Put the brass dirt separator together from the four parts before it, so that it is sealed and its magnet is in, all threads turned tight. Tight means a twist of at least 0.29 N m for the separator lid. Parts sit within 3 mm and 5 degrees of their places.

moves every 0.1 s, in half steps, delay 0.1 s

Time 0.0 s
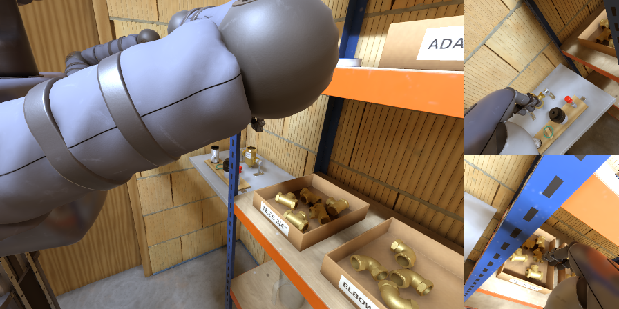C523 R506533381500600500596500528096t515488623i521606624m504606625r487607622l472604602e512495299 L463532452500600500404500472096t515512623i521394624m504394625r487393622l472396602e364504467

hold
R500502500
R500508500498498501500
R501518497497494502500e507518500
R502532496496492505500e513534499
R502544496494488506500e515544498
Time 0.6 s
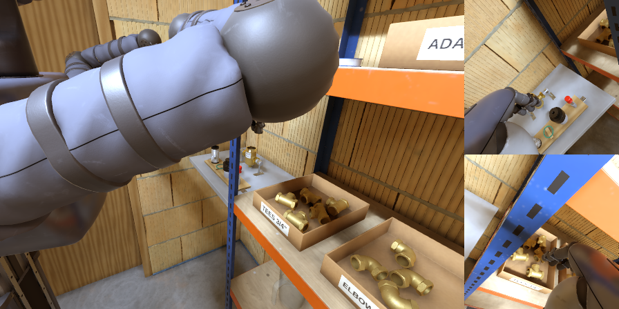C523 R506535380499600499595501530096t515488623i521606624m504606625r487607622l472604602e513497299 L463532452500600500404500472096t515512623i521394624m504394625r487393622l472396602e364504467

R500556496493484507500e517554496
R497564492491482508500e518566495
R494574490492480510500e517578494
R488582489493478511500e514586491
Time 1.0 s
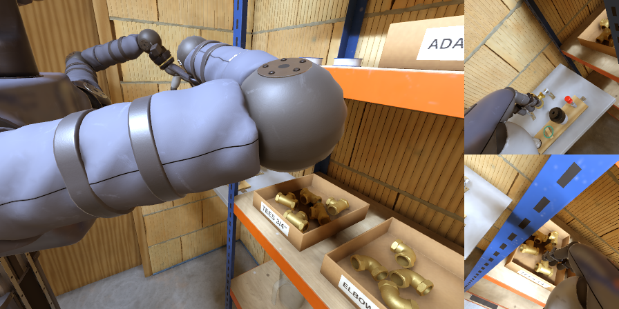C523 R506547379494600493591508540096t515488623i521606624m504606625r487607622l472604602e517509298 L463532452500600500404500472096t515512623i521394624m504394625r487393622l472396602e364504467

R481588486491474513500e510596489
R478592483491472513500e502604489
R472596482493472511500e497606481
R464596480494472513500e488606481
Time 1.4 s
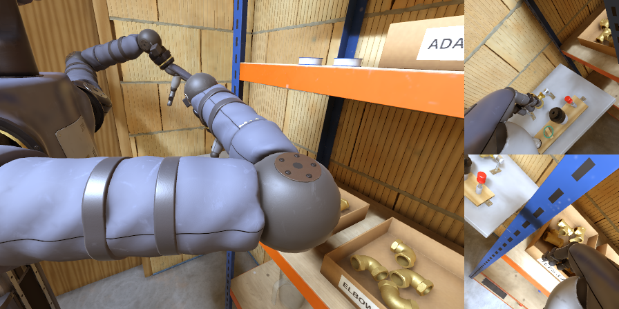C523 R502566376487598484580519556096t515488623i521606624m504606625r487607622l472604602e519530296 L463532452500600500404500472096t515512623i521394624m504394625r487393622l472396602e364504467

R456592476494472513500e480608480
R451588474496472512500e471608476
R448584474499474513500e464602473
R445578473499476513500e458596472
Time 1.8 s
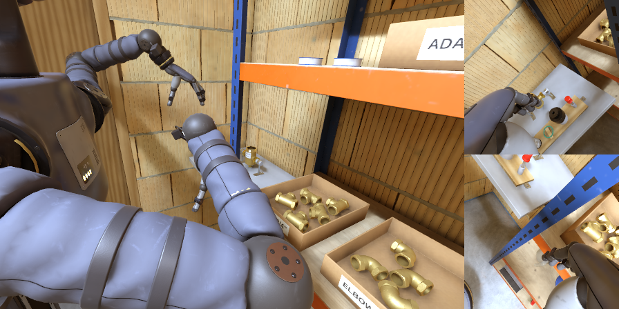C523 R493587371482596477564529571096t515488623i521606624m504606625r487607622l472604602e515554291 L463532452500600500404500472096t515512623i521394624m504394625r487393622l472396602e364504467

R442570473499476510500e454588472
R443562474499478510500e450578473
R446554475499480510500e451568474
R450546477501482509500e452558473
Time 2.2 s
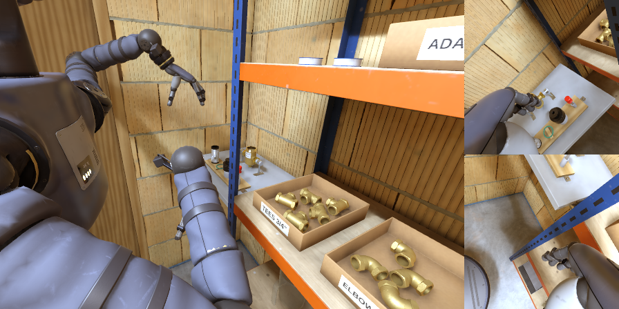C523 R480603365478594473547534581096t515488623i521606624m504606625r487607622l472604602e504574285 L463532452500600500404500472096t515512623i521394624m504394625r487393622l472396602e364504467

R454538480503486508500e456550476
R460530482502488506500e460540478
R469524484500490504500e466530484
R475516487502492503500e473522487
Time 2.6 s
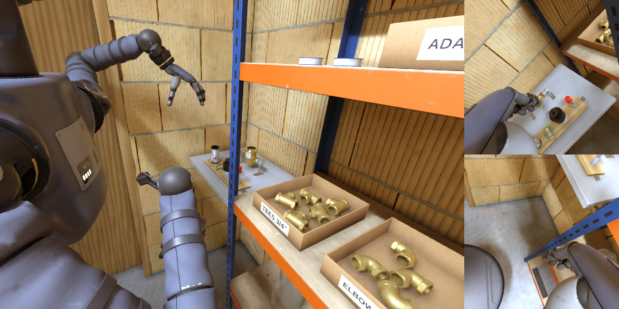C523 R471611361476593471536536586096t515488623i521606624m504606625r487607622l472604602e495585280 L463533452500600500404500472096t515512623i521394624m504394625r487393622l472396602e364504467

R483510492501496502500e483514492
R492506495e493506497
Re498502501
hold
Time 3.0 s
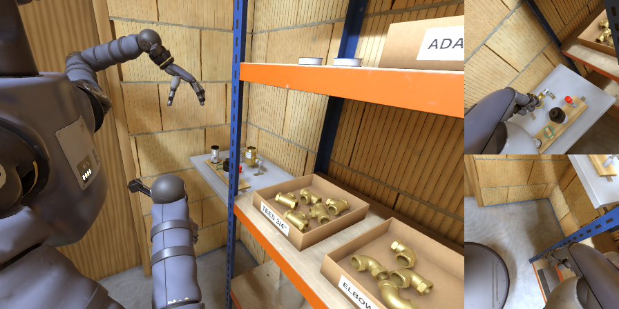C523 R466614358476593471531536588096t515488623i521606624m504606625r487607622l472604602e490588278 L463532452500600500404500472096t515512623i521394624m504394625r487393622l472396602e364504467

R501498502500498500500
hold
R500500500 B504500496
B515500484
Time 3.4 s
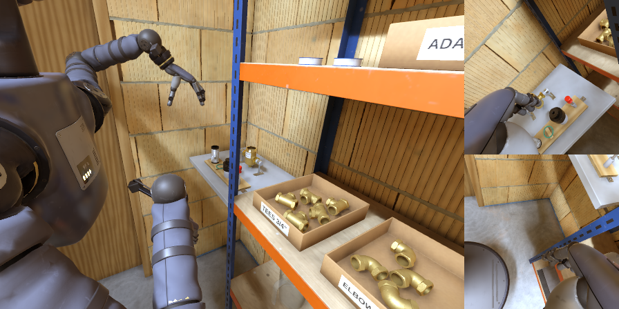C523 R466614358476593470531536588096t515488623i521606624m504606625r487607622l472604602e491588278 L463532452500600500404500472096t515512623i521394624m504394625r487393622l472396602e364504467

B530499467
L514504500 B540498456
R513504498500502503500 B540498457
R506502498 B530499470
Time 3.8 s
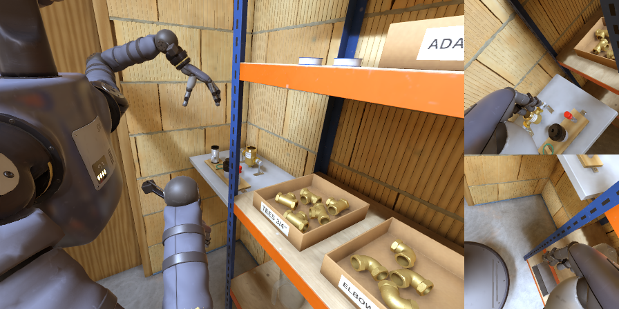C523 R478614356474593473538536585096t515488623i521606624m504606625r487607622l472604602e496588273 L482532449501600500402501480096t515512623i521394624m504394625r487393622l472396602e387504473

B514500488
L475492498
hold
R490496501
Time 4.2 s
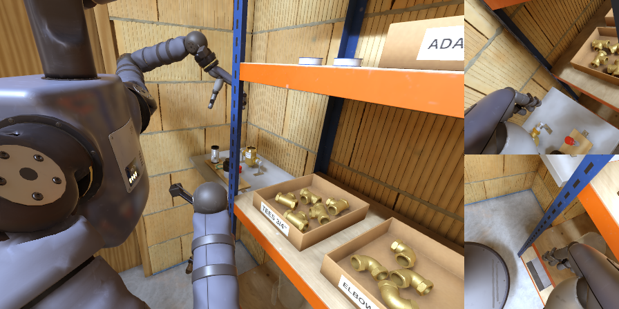C523 R488615353471592474543537582096t515488623i521606624m504606625r487607622l472604602e500588270 L499533446499600500401499486096t515512623i521394624m504394625r487393622l472396602e402504475

hold
hold
hold
hold
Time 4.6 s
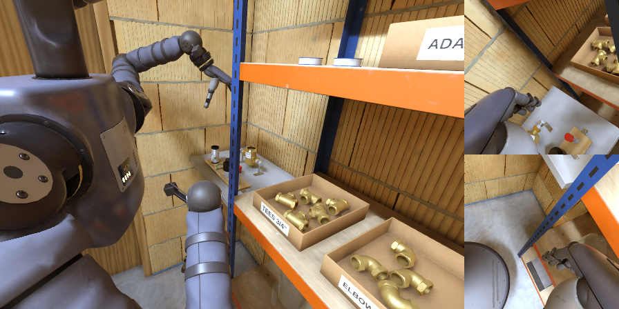C523 R487614353472592474543536583096t515488623i521606624m504606625r487607622l472604602e500588271 L498533446500600500401500485096t515512623i521394624m504394625r487393622l472396602e401504475

hold
hold
hold
Lr500502500
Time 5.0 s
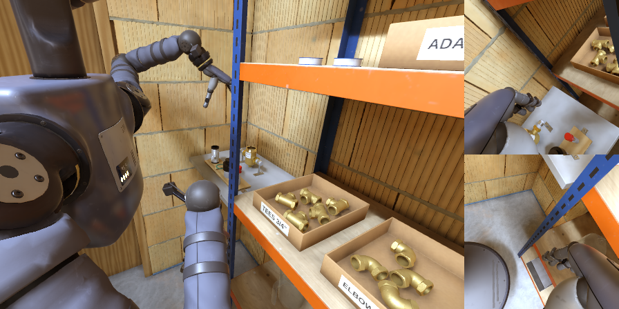C523 R486614353472592474543536582096t515488623i521606624m504606625r487607622l472604602e500588270 L496532446500600500401500486096t515512623i521394624m504394625r487393622l472396602e401504475

Li501500500m501500500r500520501l501508504
Li502500500m502500500r501551487l503537506
Li502500500r502562457l507561486
Lr502541448l506553460
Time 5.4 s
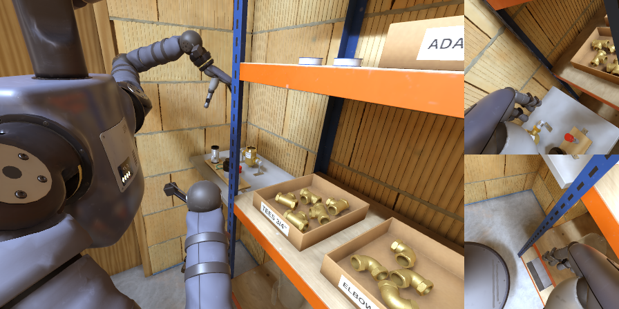C523 R487614353472592474543536582096t515488623i521606624m504606625r487607622l472604602e500588270 L497532446500600500401500486096t515512623i522394624m505394625r487407623l472401605e401504475

Lr502514463l504526456
Lr501501487l500503474
Ll500500492
L498500501t500496501i500507501m500504500r500500496l501499495
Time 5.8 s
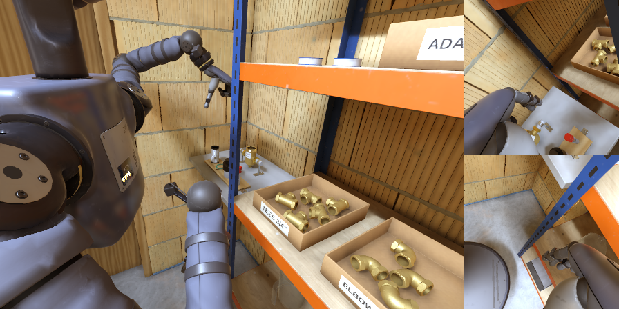C523 R487614353472592474543536582096t515488623i521606624m504606625r487607622l472604602e500588270 L497532446500600500401500486096t515512623i523394624m506394625r490460570l478461565e401504475

L498506513500496500500t500488501i500514501m500512500
L495514528500492500500m500512500
L492530549500488500500t500494500i501504500m500505500l500500499
L489544564500484500500t500496500i501501500m500505500
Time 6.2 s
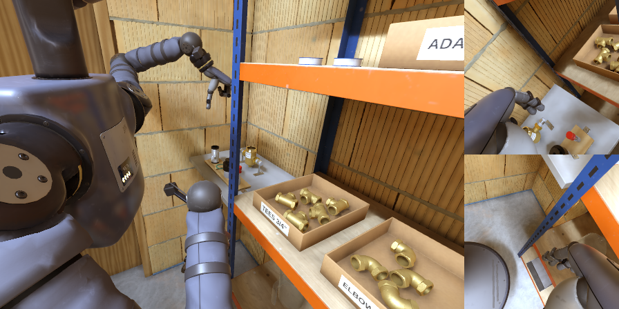C523 R487614353472592474543536582096t515488623i521606624m504606625r487607622l472604602e500588270 L496534449500600500402500483082t515502624i523407625m506404625r490460566l479460560e399504474

L488554576500480500500t500494501i500504500m500503500r500500499
L487560580500478500500t500497500i500501500r500499500
L485562581500478500500
L487560580502478499500
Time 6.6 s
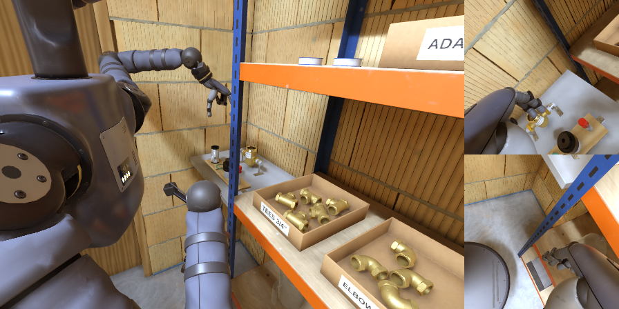C523 R487614353472592474543536582096t515488623i521606624m504606625r487607622l472604602e500588270 L494546465500600499405499469073t515497625i524410625m506408625r490460566l479461560e391503470

L487560580503478500500
L487562580501478502500
L487564580500478500500r500501500
L487564580502480499500
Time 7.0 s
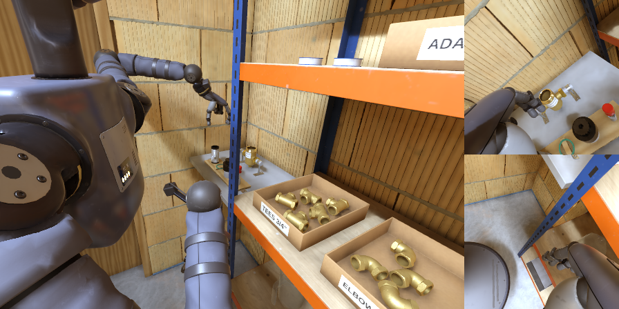C523 R487614353472592474543536582096t515488623i521606624m504606625r487607622l472604602e500588270 L491559483499600499412499453074t515497624i524408625m506408625r490459566l479461560e389501468

L487562580503478500500
L488562579501478502500
L488564579500478500500
L488566576502478499500
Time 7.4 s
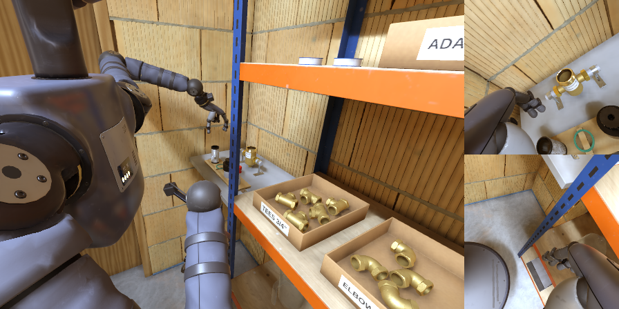C523 R487614353472592474543536582096t515488623i521606624m504606625r487607622l472604602e500588270 L488572499499600500419499441074t515497624i524408625m506408625r490460566l479461560e393503471

L488560566503480500500
L490552553501484502500
L495542534500490500500
L499530517502494499500
